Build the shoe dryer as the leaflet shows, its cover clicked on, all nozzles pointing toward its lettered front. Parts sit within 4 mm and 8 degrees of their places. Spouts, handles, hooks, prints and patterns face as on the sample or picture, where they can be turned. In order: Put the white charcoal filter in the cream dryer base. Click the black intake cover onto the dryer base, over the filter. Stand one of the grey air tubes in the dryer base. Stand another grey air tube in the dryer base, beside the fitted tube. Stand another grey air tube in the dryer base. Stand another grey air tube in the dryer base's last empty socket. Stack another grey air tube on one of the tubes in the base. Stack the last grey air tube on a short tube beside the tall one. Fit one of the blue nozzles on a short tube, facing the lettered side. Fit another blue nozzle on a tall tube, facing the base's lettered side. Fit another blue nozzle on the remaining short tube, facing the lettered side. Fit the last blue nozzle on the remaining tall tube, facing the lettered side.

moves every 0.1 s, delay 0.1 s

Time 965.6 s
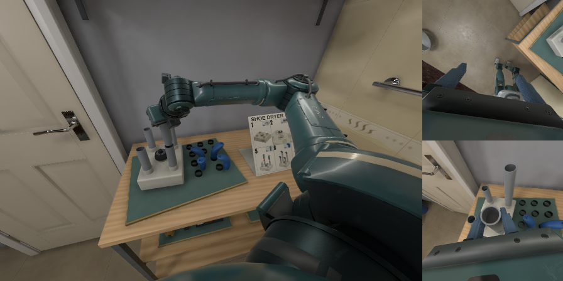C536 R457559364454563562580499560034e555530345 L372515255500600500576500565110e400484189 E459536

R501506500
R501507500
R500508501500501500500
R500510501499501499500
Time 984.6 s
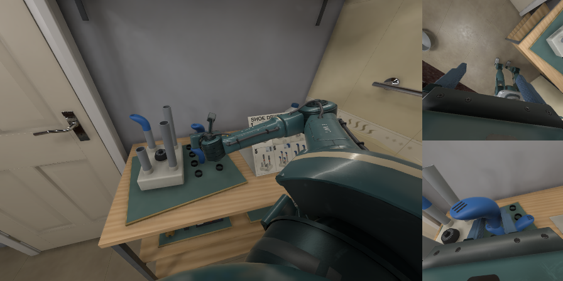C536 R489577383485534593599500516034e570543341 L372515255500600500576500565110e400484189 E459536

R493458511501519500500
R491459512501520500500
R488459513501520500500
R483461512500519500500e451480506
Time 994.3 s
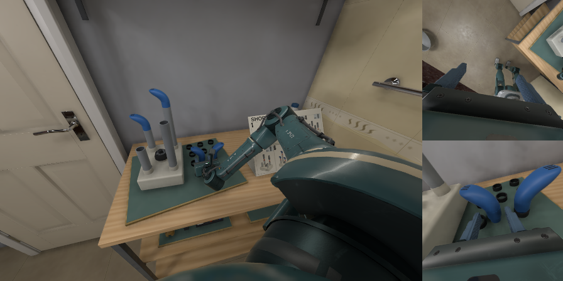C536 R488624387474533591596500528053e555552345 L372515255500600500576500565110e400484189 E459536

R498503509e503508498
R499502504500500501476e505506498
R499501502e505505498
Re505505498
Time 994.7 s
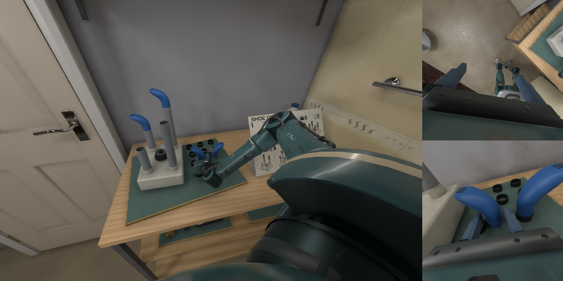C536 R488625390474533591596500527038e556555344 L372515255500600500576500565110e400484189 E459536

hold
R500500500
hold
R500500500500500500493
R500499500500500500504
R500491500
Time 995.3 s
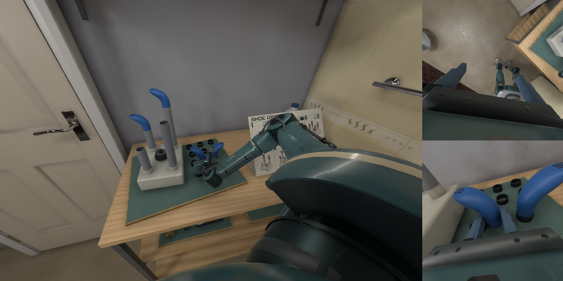C536 R488624390474533591596500528034e557556344 L372515255500600500576500565110e400484189 E459536

R500483499
R500482492500499500500
R499488483
R497492469500499500500
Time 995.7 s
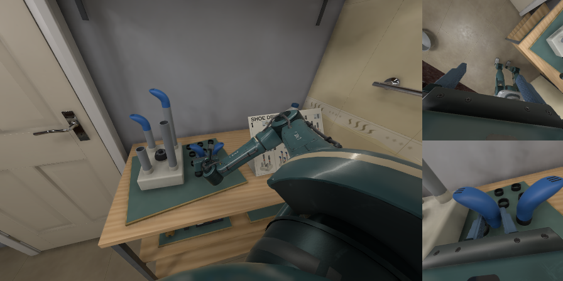C536 R488618386473533590596500528034e560553344 L372515255500600500576500565110e400484189 E459536

R495495456500498499500
R493495448501497499500e488506502
R491494447501497500500e481507503
R488492447500497500500
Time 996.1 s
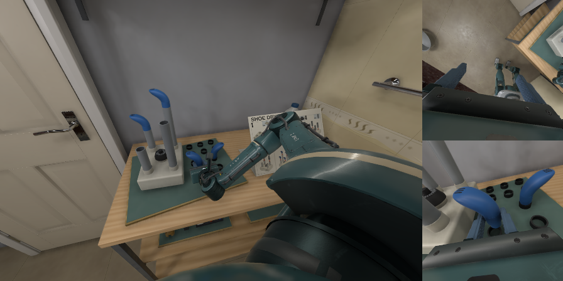C536 R484616366470533590595500532034e556556344 L372515255500600500576500565110e400484189 E459536

R485489449500497500500
R479481457500497500500
R473473465500496500500
R468466477500496500500
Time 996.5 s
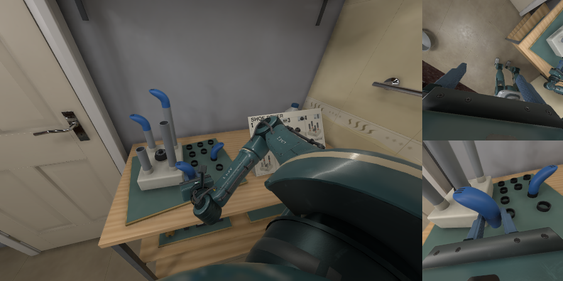C536 R476608347466533588593500536034e544559345 L372515255500600500576500565110e400484189 E459536

R465462489500496500500
R463459499500496500500e477479504
R463459505500496500500e481477503
R464459510501496501500e485475502
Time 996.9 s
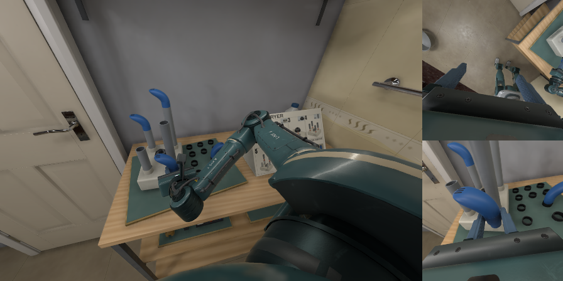C536 R460591345461533586591500541034e535552347 L372515255500600500576500565110e400484189 E459536

R464460512500496501500
R464461514500497500500
R463462515500497500500
R464467515500497501500
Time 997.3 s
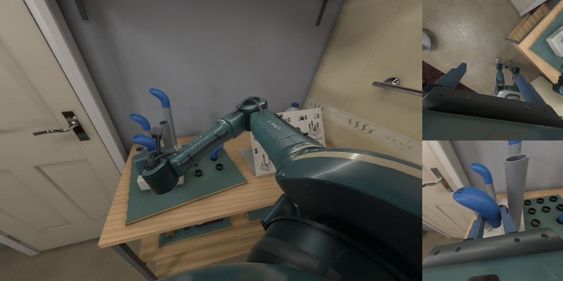C536 R445574351457533584589500545034e529542347 L372515255500600500576500565110e400484189 E459536

R466473515500497501500
R473487513
R480500510
R489512505501499500500
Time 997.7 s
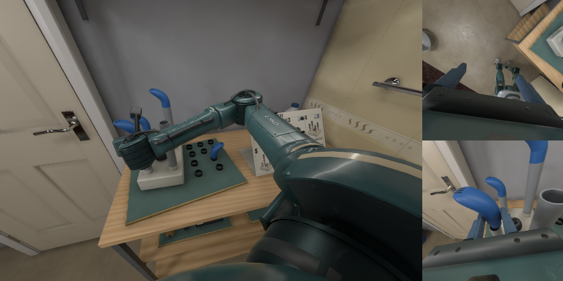C536 R433568357455533583588500548034e523539346 L372515255500600500576500565110e400484189 E459536

R496518502
R499514500
hold
hold
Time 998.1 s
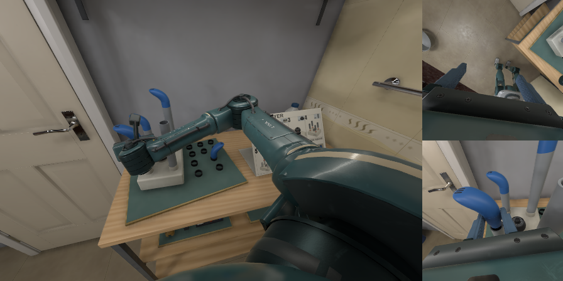C536 R432573358454532583588500548034e522542346 L372515255500600500576500565110e400484189 E459536

hold
R500502501500500501500
R500504502500500502500
R500505502
R500505500
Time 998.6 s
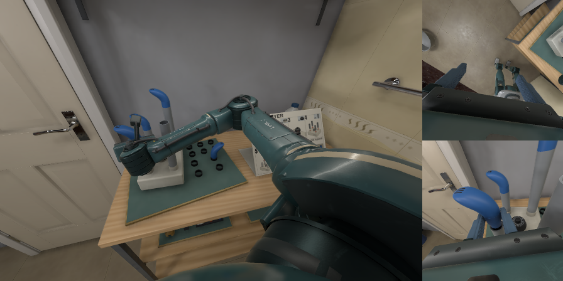C536 R432574358454532583588501548034e523543346 L372515255500600500576500565110e400484189 E459536

R500505500
R500506500
R500506500
R500507500
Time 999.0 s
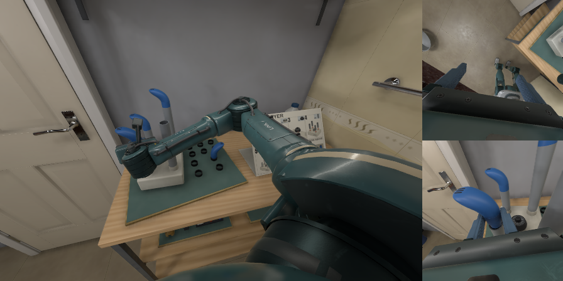C536 R432576358454531583588501548034e522544346 L372515255500600500576500565110e400484189 E459536

R500509500499500500500
R499510500498500499500
R499506500
hold
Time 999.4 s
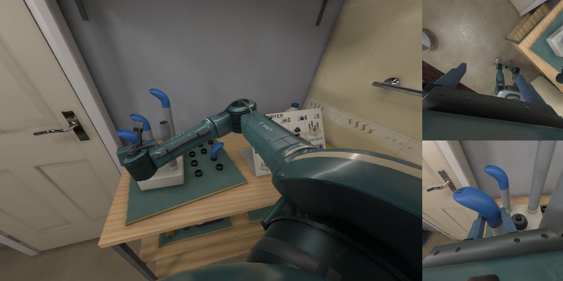C536 R432578358454532583588502548034e522545346 L372515255500600500576500565110e400484189 E459536

hold
R500506500
R500510501
R500512501499500499500
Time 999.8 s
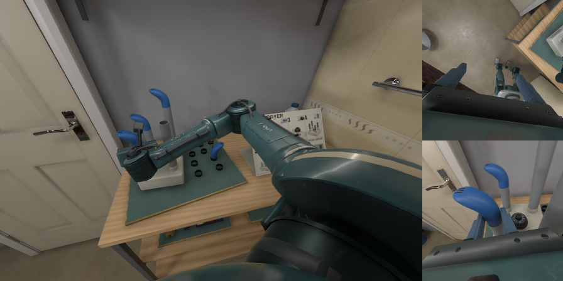C535 R432580358454532583588502548034e522546346 L372515255500600500576500565110e400484189 E459536

R500511501
hold
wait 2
R501504500499500500500
R502501500
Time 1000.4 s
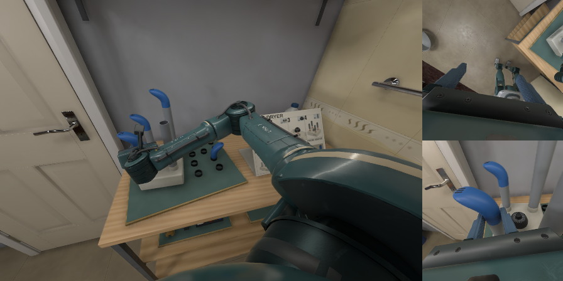C535 R432581359454531583588502548034e522547346 L372515255500600500576500565110e399484189 E459536

R501499500
R501499500500500500518
hold
hold
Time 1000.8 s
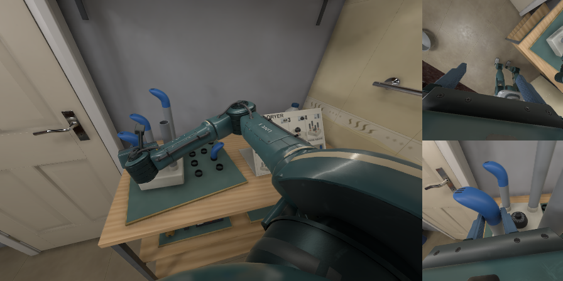C536 R432580358454531583588502548044e522546346 L372515255500600500576500565110e400484189 E459536

hold
hold
hold
R505496492e499494500
R511493483499501501500e500495500
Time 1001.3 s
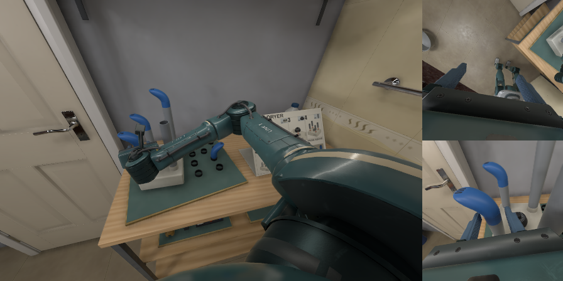C536 R432580358454531583588502548052e522546346 L372515255500600500576500565110e400484189 E459536

R516490476494503505500
R520490474489507510500
R524491478484511515500
R526492484481513518500
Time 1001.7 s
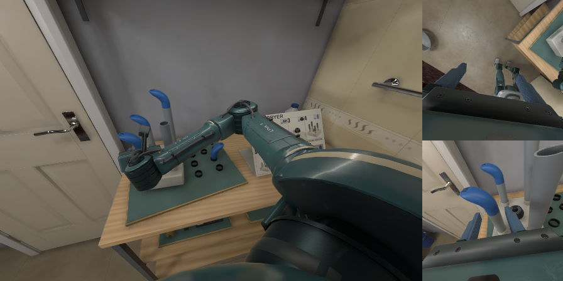C536 R440577348456536582590517541052e524548346 L372515255500600500576500565110e400484189 E459536

R528493490480515520500
R528495495480517520500
R527497500481518520500
R526497503481518520500
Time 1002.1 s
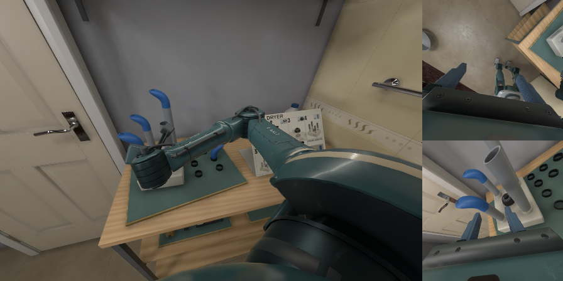C536 R452574344462547580585551511052e532553347 L372515255500600500576500565110e400484189 E459536

R524498505481519519500
R523499507482520519500e519507500
R522500508482521519500
R521500509483522519500
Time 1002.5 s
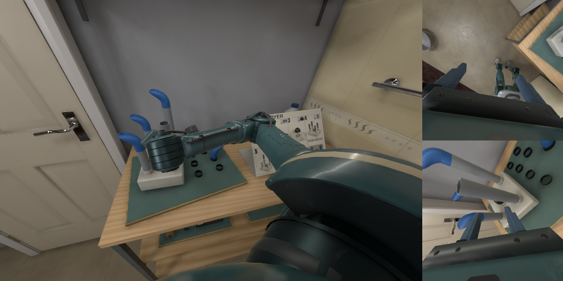C536 R462573346468557575564572472052e541556346 L372515255500600500576500565110e400484189 E459536

R520501510484523518500
R519501510484523517500e518501499
R518502512485524517500e519492500
R517502513486525516500e519488501
